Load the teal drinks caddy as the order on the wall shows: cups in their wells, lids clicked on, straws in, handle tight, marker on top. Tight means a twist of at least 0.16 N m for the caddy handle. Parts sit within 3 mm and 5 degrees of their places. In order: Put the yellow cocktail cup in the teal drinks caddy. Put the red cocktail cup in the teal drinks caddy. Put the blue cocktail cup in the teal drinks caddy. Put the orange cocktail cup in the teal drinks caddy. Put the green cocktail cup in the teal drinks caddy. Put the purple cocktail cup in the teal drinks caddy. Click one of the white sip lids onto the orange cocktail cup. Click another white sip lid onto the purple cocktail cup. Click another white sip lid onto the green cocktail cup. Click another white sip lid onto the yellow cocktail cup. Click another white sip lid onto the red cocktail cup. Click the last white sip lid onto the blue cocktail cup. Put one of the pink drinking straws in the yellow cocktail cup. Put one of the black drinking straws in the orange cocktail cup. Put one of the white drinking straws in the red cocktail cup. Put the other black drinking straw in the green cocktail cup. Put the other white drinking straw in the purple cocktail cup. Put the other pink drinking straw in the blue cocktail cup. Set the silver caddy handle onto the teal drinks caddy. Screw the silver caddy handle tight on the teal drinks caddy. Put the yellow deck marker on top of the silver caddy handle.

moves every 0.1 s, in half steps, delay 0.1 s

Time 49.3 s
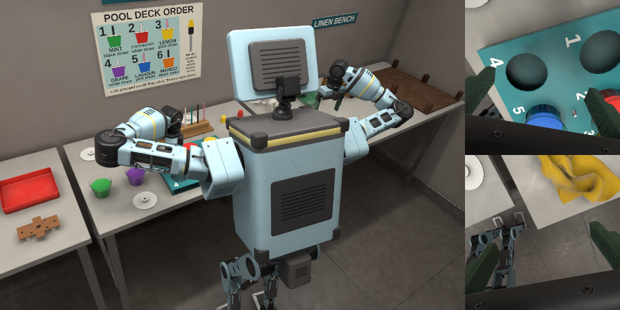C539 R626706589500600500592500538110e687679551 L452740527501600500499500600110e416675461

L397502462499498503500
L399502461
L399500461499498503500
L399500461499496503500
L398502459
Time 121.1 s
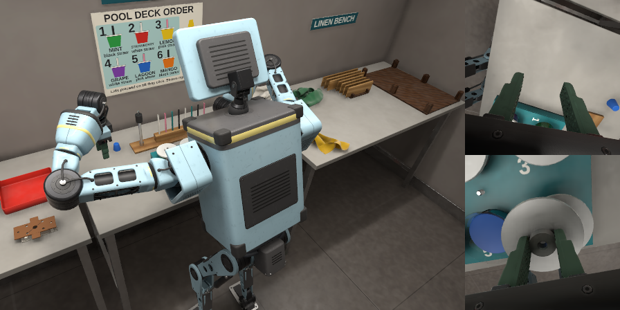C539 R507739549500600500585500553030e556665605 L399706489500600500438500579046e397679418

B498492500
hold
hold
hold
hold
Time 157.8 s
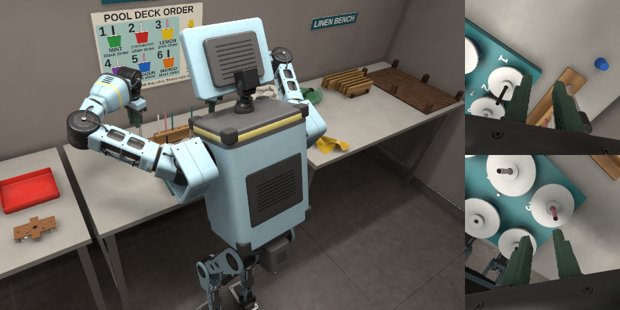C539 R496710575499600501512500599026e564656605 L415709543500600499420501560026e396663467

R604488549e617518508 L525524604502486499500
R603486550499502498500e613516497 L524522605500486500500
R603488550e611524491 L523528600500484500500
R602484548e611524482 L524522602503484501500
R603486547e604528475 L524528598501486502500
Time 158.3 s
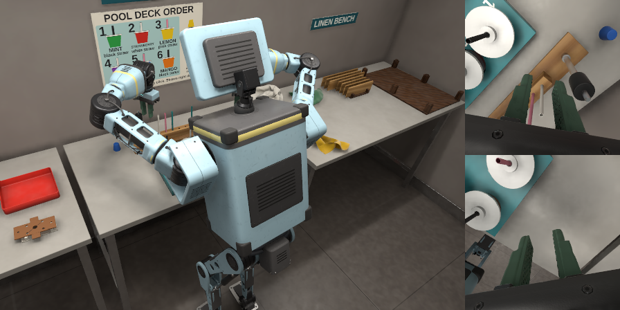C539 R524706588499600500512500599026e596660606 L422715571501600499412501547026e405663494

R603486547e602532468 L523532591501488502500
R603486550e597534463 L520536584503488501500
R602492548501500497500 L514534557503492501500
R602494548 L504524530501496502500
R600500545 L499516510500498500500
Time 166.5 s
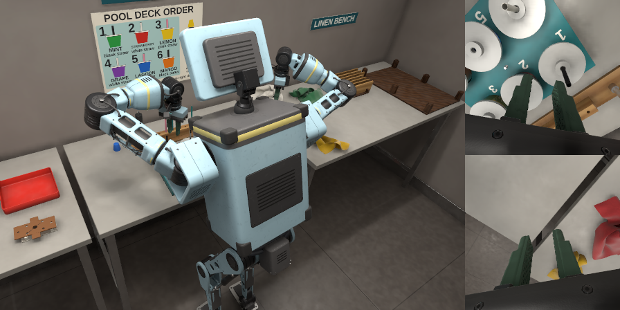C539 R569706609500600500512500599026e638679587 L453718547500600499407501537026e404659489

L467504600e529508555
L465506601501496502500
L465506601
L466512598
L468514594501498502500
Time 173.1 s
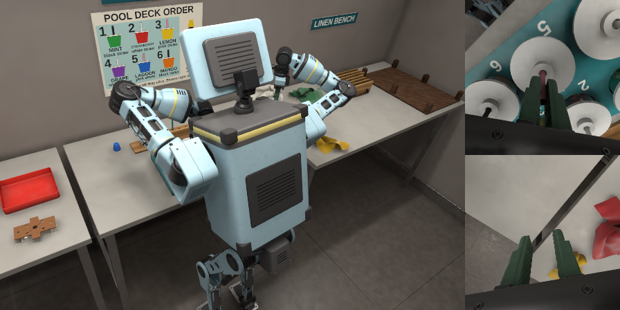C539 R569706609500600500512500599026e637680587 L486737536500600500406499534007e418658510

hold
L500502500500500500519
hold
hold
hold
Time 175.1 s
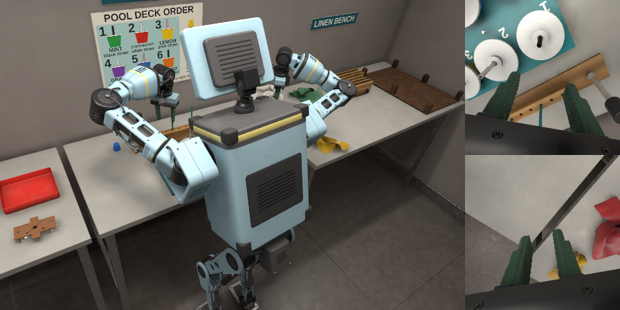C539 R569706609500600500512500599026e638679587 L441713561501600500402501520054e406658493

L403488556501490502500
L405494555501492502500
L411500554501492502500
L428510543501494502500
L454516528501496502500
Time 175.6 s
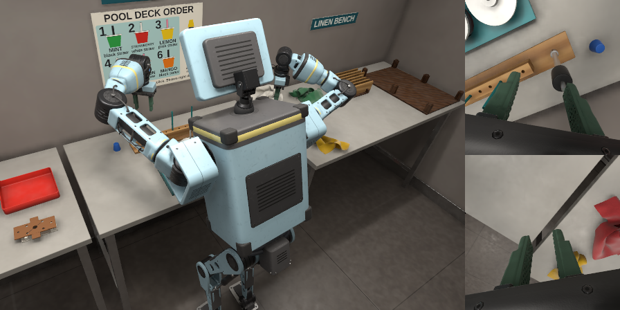C539 R569706609500600500512500599026e638679587 L415711576501600500401501512054e409661500

L478516513
hold
hold
hold
hold
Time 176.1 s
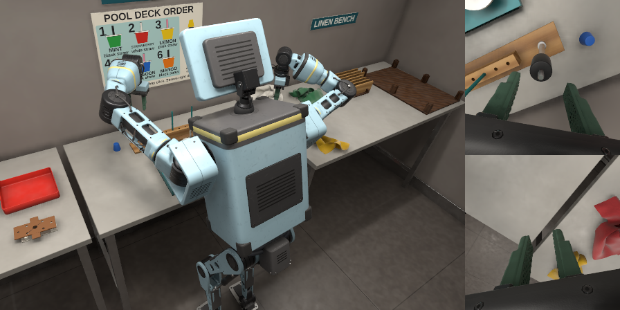C539 R569706609500600500512500599026e638679587 L408713580501600500400501510054e410664503

L503514498
L506530494
L504554495
L501566497
L500562500
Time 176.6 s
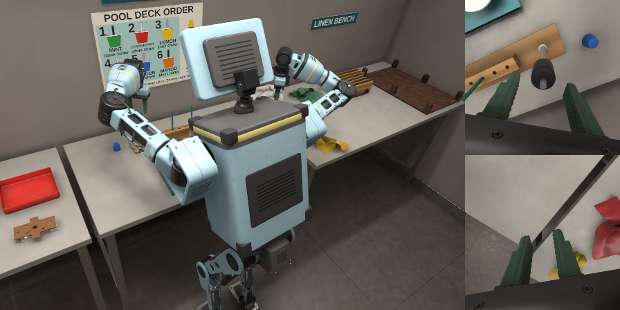C539 R569706609500600500512500599026e638679587 L409720579500600500400500510054e409666502

L500540500
L502520499
hold
hold
L500500500500500500465
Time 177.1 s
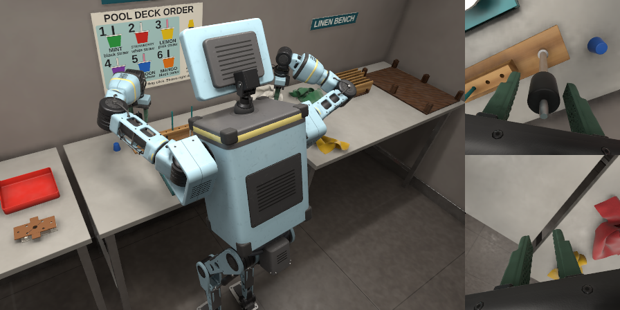C539 R569706609500600500512500599026e638679587 L409729579500600500400500510054e407671502

hold
hold
hold
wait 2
L500498500
L500486500
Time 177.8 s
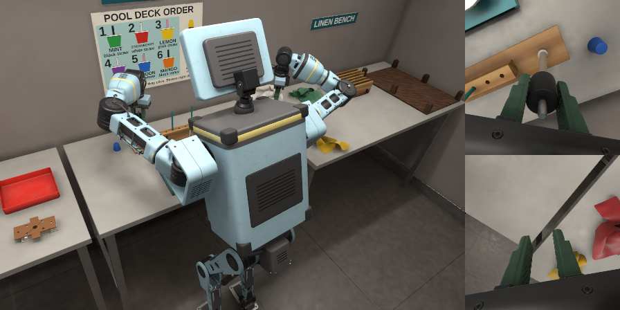C539 R569706609500600500512500599026e638679587 L409729579500600500400500510031e407671502

L502470499
L517448494500498500500e505468492
L536434485e505456490
L560436475
L580452466500498500500
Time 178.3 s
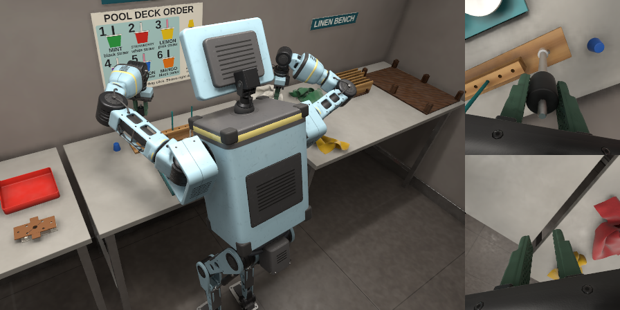C539 R569706609500600500512500599026e638679587 L414717577500600500400500509031e408664500

L591460461500496500500
L596468461499496498500
L597474460
L599478459499498498500
L600480461499496498500e518466503
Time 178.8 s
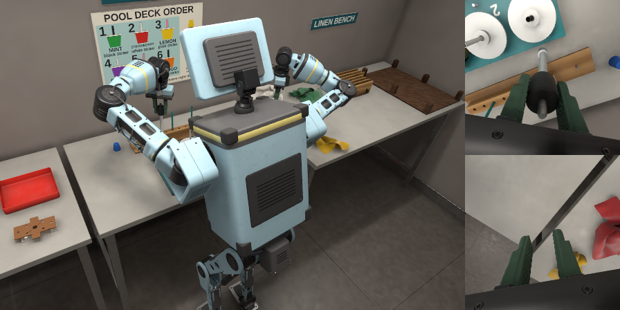C539 R569706609500600500512500599026e638679587 L439708566500600500400500506031e408656496

L600482461
L599486459500498500500
L599490459499496498500
L596494461
L586502464499498498500
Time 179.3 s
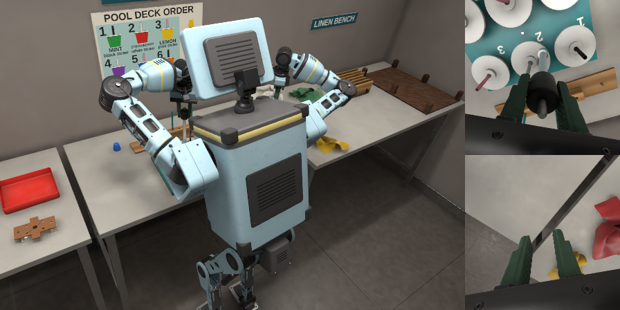C539 R569706609500600500512500599026e638679587 L466705555500600500400500503031e414648498

L560510475
L531516486
L511512495
hold
hold
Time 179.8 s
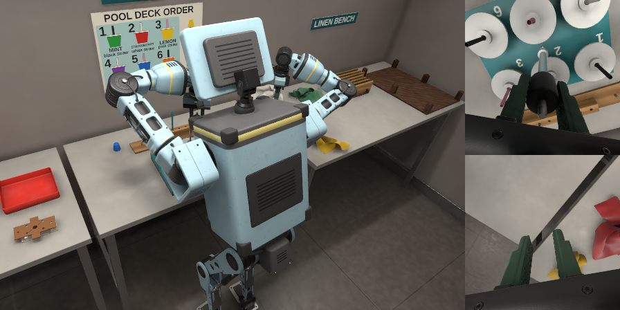C539 R569706609500600500512500599026e638679587 L478707551500600500400500502031e418646502

hold
L500512500e503498501
L500526500
L501542502
L503550501
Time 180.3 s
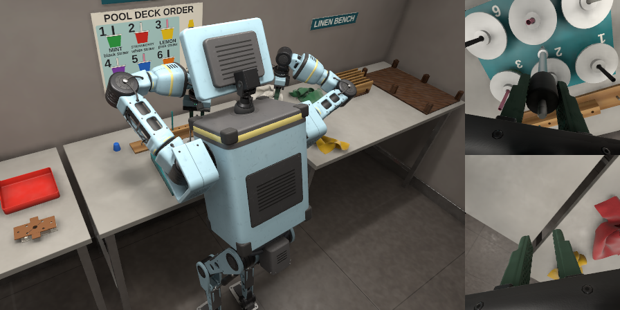C539 R569706609500600500512500599026e638679587 L478711551500600500400500502031e418647503

L503544501
L501528502
L500518500
L499516498
L500514500
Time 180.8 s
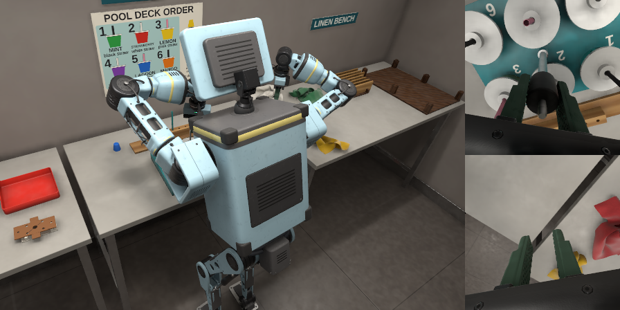C539 R569706609500600500512500599026e638679587 L478720551500600500400500502031e418651505

L500512500
L500508500
hold
hold
L501502502502522499500
L501502502502550499500
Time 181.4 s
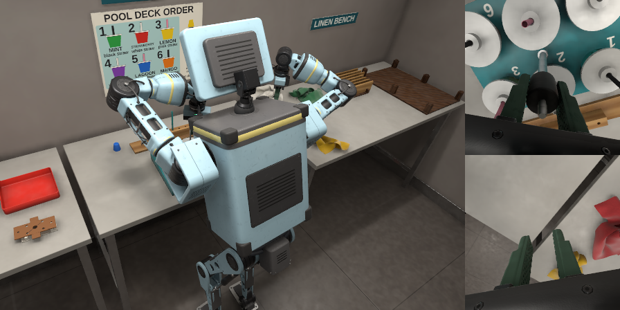C539 R569706609500600500512500599026e638679587 L478722551500600500400500502031e418652506

L501502502502576499500e496516505
L501502502502594499500
L501502502502600499500
L501502502502602499500
L501502502502602499500
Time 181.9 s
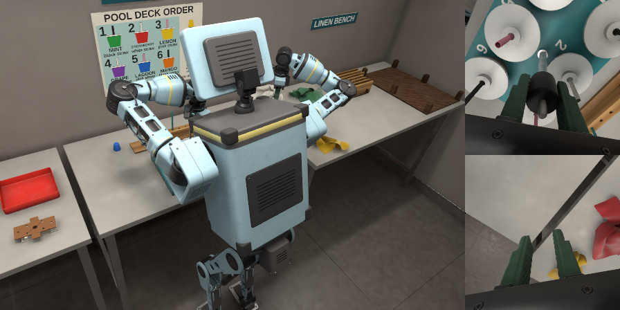C539 R569706609500600500512500599026e638679587 L478722551500600500426500567031e416657507

L501502502502602499500e495518503
L501502502502602499500
L501502502502602499500
L501502502502602499500
L501502502502604499500e498518504
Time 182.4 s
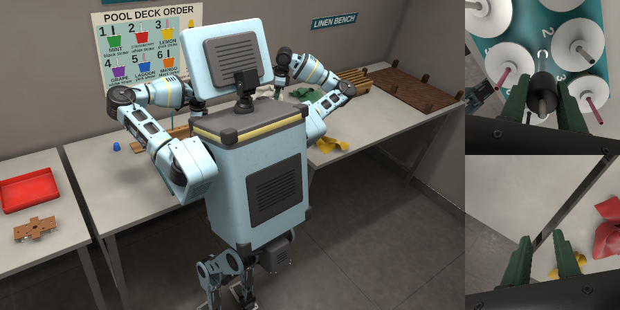C539 R569706609500600500512500599026e638679587 L478722551500600499512501599031e414663508

L501502502503604501500
L501502502503602501500
L501502502502602499500
L501502502502602499500
L503502501502604499500e499514503
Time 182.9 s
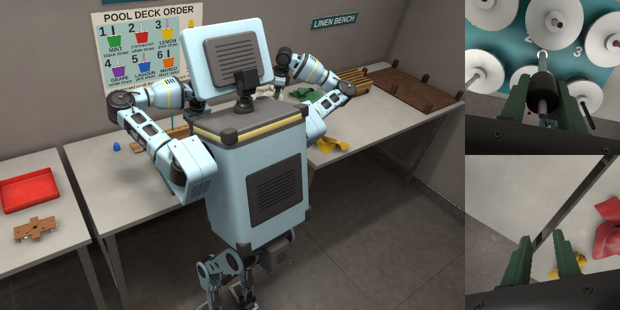C539 R569706609500600500512500599026e638679587 L478723551500600499588501547031e414668509

L503502501502602499500
L501502502502602499500
L501502502502600499500
L501502502502584499500
L503502501502562499500e497506499
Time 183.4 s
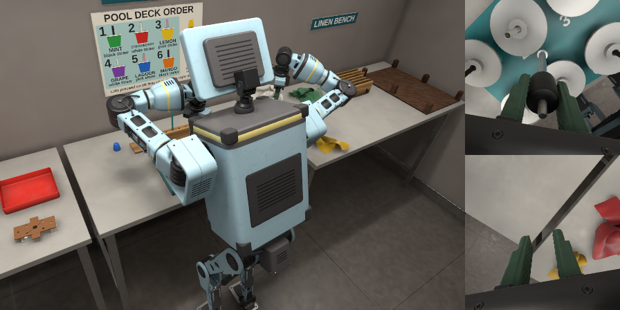C539 R569706609500600500512500599026e638679587 L478723551499600499589500455031e413673510

L503502501502536499500
hold
hold
hold
L501502502500500500515
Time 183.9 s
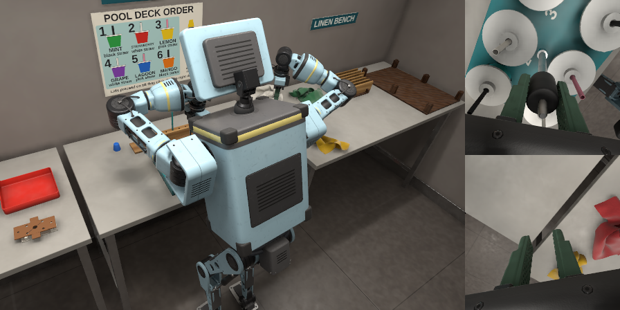C539 R569706609500600500512500599026e638679587 L478723551500600500572500431031e413674510

hold
hold
hold
L500500500502486499500
L500500500502462499500
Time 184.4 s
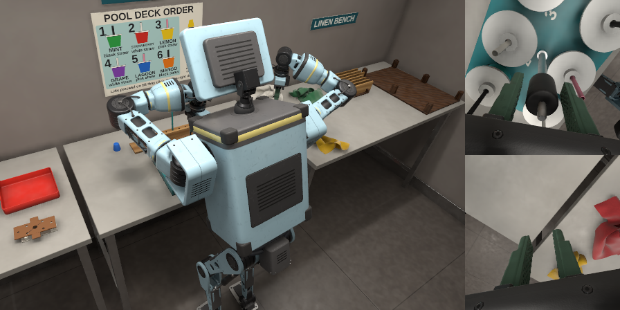C539 R569706609500600500512500599026e638679587 L478723551499600500572500431046e413674510

L500500500500436500500
L500500500499412498500e500484496
L500500500499398498500
L499500498497392499500
L500500500497392499500
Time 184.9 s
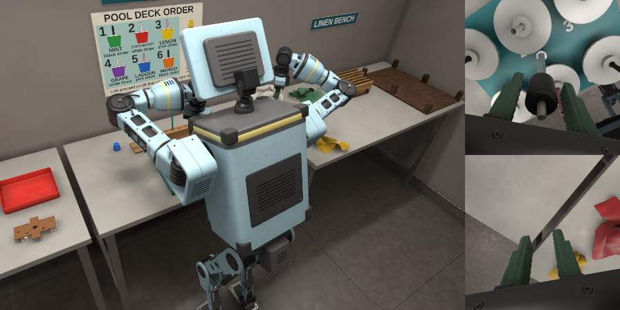C539 R569706609500600500512500599026e638679587 L478723551500600500599500489046e413671509

L500500500500392500500e502478496
L500500500500392500500
L500500500500394500500
L500500500500394500500e501480495
L500500500499394498500
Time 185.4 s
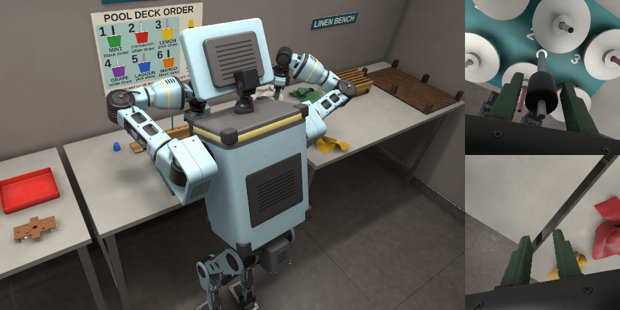C539 R569706609500600500512500599026e638679587 L478723551500600500562500579046e414667509

L500500500499392498500
L500500500500392500500e503474493
L500500500500392500500
L500500500500392500500
L500500500499392498500e507478496
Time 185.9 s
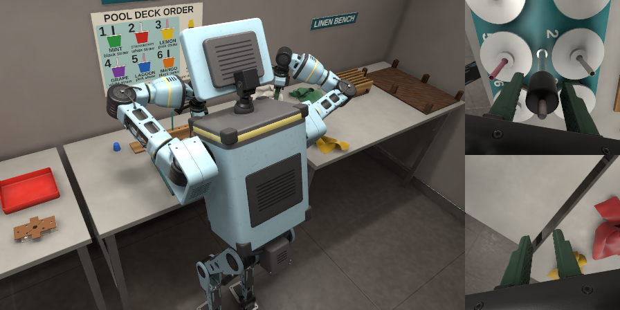C539 R569706609500600500512500599026e638679587 L478723551500600500467500594046e415661507

L500500500499392498500
L500500500500394500500
L500500500498394501500e511470495
L500500500498392501500
L500500500500392500500
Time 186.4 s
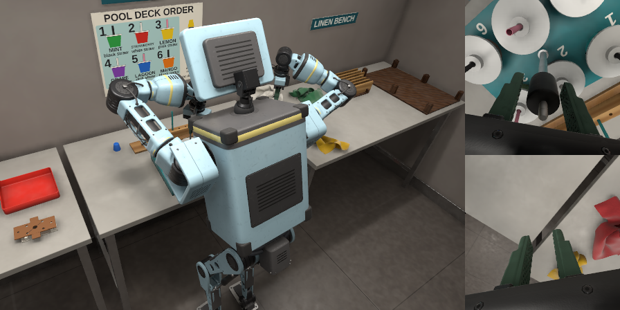C539 R569706609500600500512500599026e638679587 L478723551500600500402500522046e417654506

L499502498499392498500e512472493
L500498500500394500500
L500498500500392500500
L500498500500392500500
L500500500500392500500
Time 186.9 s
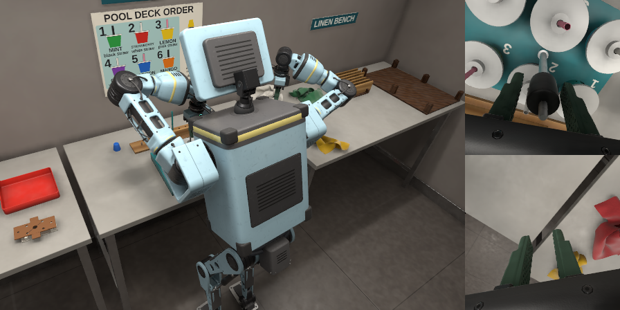C539 R569706609500600500512500599026e638679587 L478723551500600500430500429046e421646505

L500500500500392500500e525464494
L499500498499404498500
L500500500499424498500
L500502500498452501500
L500500500500478500500
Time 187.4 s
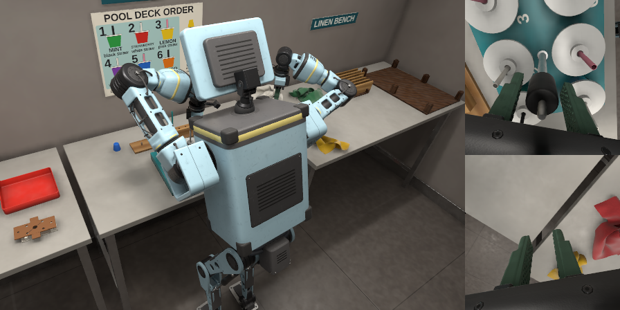C539 R569706609500600500512500599026e638679587 L478723551500600500513500401046e426638503

L500500500500494500500
hold
L498500501500502500473
hold
L500500500500500500500
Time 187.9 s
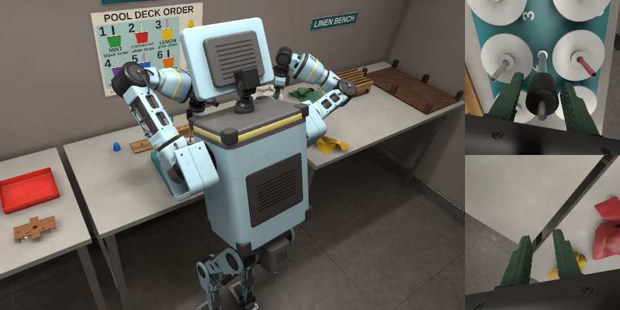C539 R569706609500600500512500599026e638679587 L478723551500600500523500403044e427637503

hold
hold
hold
L500500500500514500500
L500500500500538500500
L500500500500564500500
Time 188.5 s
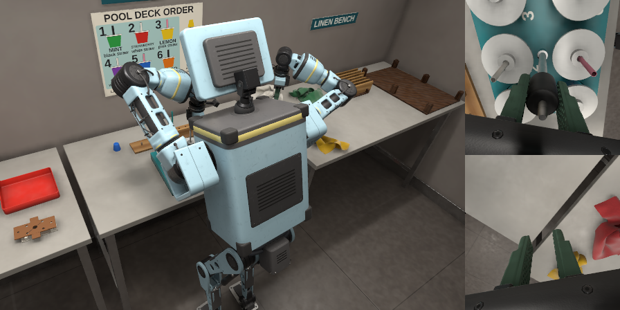C539 R569706609500600500512500599026e638679587 L478723551500600500519500402031e426638503

L500500500500590500500
L500500500500604500500e483528506
L501500502500608500500
L501500502502608499500
L500500500502608499500
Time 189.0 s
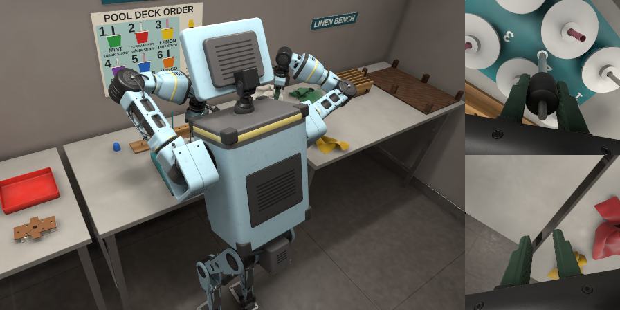C539 R569706609500600500512500599026e638679587 L478723551500600500441500420031e422645505

L501500502502610499500
L501500502502610499500e486528504
L501500502502610499500
L501500502502610499500
L501500502502608499500e489524502
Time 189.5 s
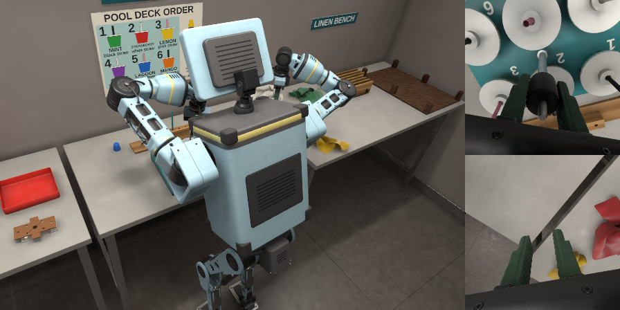C539 R569706609500600500512500599026e638679587 L478723551499600500400499509031e418653506

L501500502502608499500
L503498501502608499500
L501498502502610499500
L501498502502610499500e494518501
L503498501502608499500
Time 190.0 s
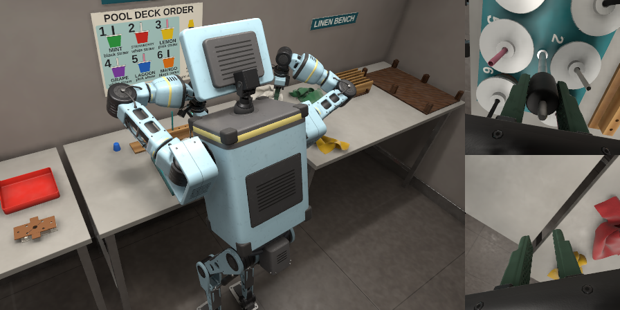C539 R569706609500600500512500599026e638679587 L478723551500600500456500590031e415661508

L503498501502608499500
L501498502502610499500
L501498502502610499500
L501498502502610499500e497516502
L501498502502610499500
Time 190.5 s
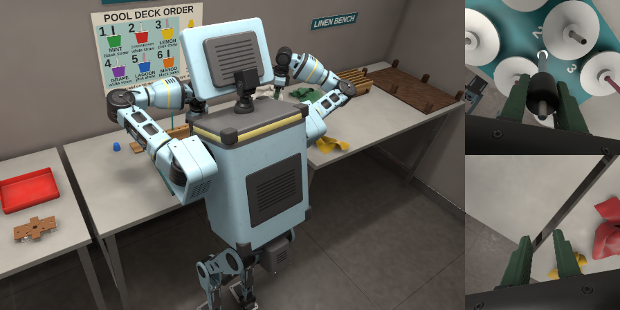C539 R569706609500600500512500599026e638679587 L478723551500600500554501584031e414667509

L503498501502610499500
L503498501502610499500e496516500
L503498501502610499500
L501498502502608499500
L501498502502610499500
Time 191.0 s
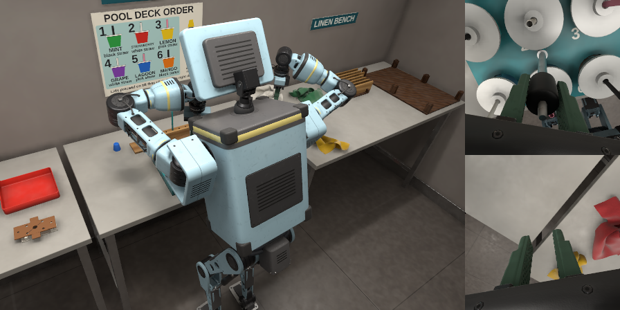C539 R569706609500600500512500599026e638679587 L478723551499600499600501497031e413671510

L503498501502598499500e498510501
L503498501502578499500
L503498501502552499500
hold
L501498502502506499500
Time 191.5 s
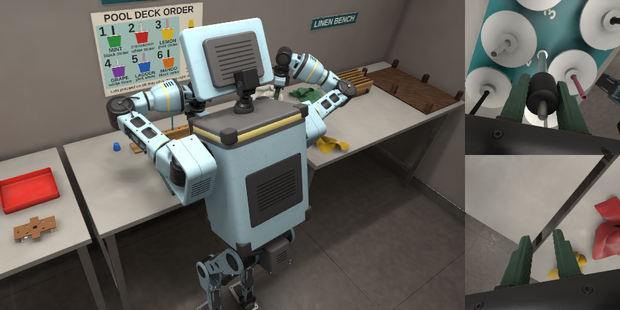C539 R569706609500600500512500599026e638679587 L478723551500600500568500426031e413675510

hold
hold
L503498501500498500515
hold
hold
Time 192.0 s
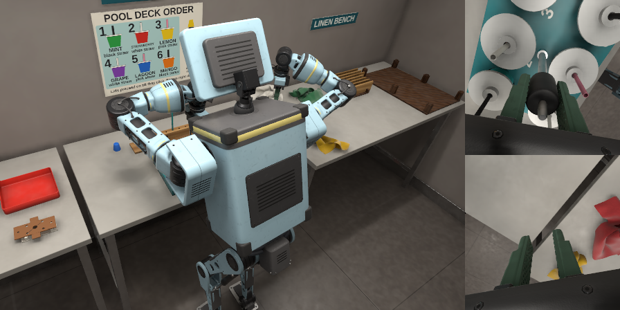C539 R569706609500600500512500599026e638679587 L478723551500600500566500424035e413675510

hold
L497502499500486500500
L497500499500462500500
L500500500500434500500
L502500499500410500500e500482496
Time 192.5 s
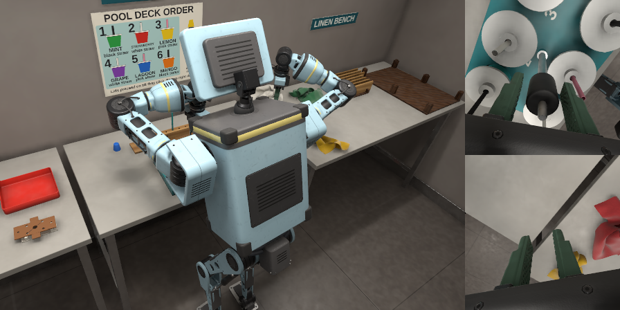C539 R569706609500600500512500599026e638679587 L478723551500600500575500434046e413675510

L500500500499396498500
L500500500499392498500
L500502500499392498500e500484496
L500498500500392500500
L500498500500390500500
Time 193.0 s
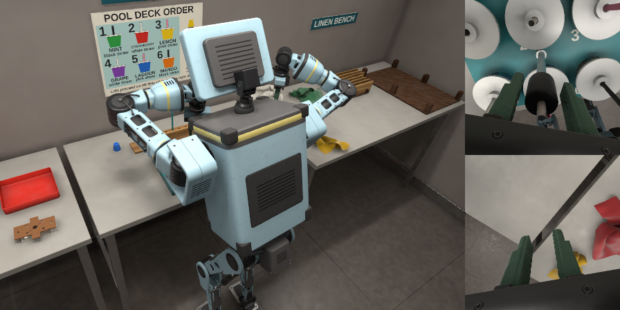C539 R569706609500600500512500599026e638679587 L478723551500600500598500522046e413670509

L500500500500390500500e502480496
L500500500499392498500
L500500500499392498500
L500500500498390501500e505476497
L500500500498390501500
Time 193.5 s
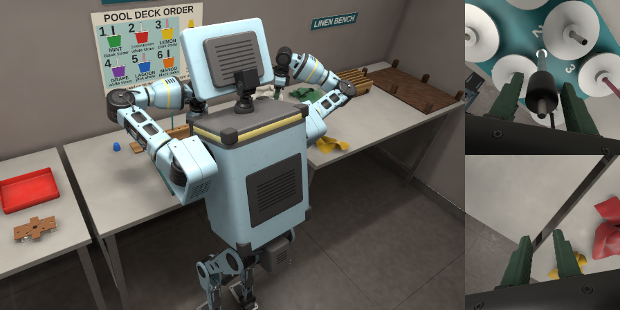C539 R569706609500600500512500599026e638679587 L478723551500600500532500595046e414666508

L500498500500392500500
L500500500500390500500e503476493
L500500500500390500500
L500500500500392500500
L500500500500392500500e506474494
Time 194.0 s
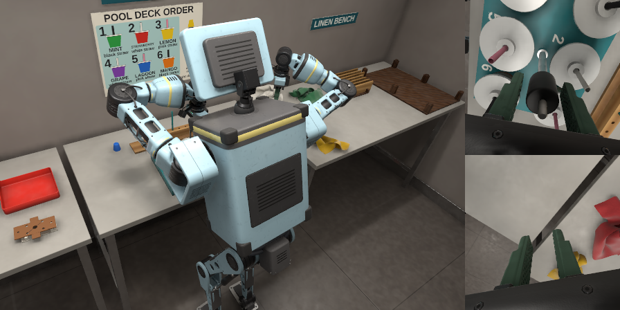C539 R569706609500600500512500599026e638679587 L478723551500600500435500576046e416659507

L500500500500390500500
L500500500499390498500e510472494
L500500500500392500500
L500500500500392500500
L500500500500392500500
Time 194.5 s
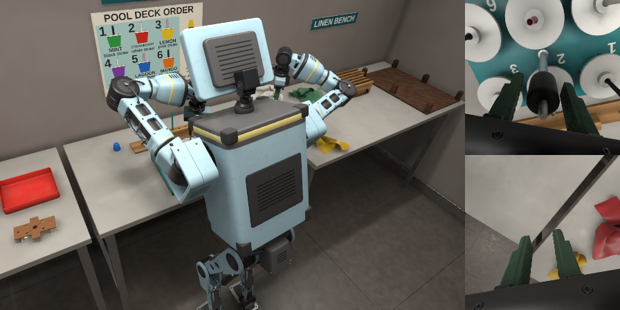C539 R569706609500600500512500599026e638679587 L478723551500600500401500484046e418652506

L500500500500390500500e517466494
L500500500500390500500
L500500500500392500500
L499500498499392498500
L499498498499402498500e521468492
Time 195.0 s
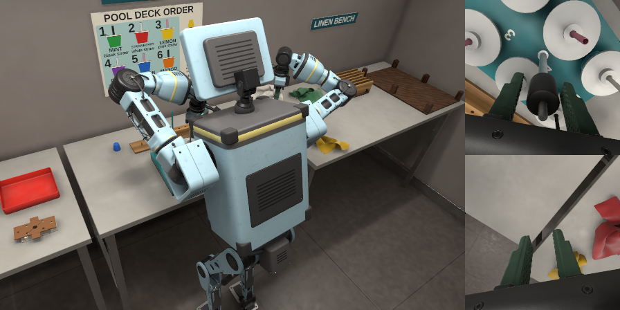C539 R569706609500600500512500599026e638679587 L478723551500600500463500407046e422644504

L500500500500422500500
L500500500500450500500
L500500500500478500500
hold
hold
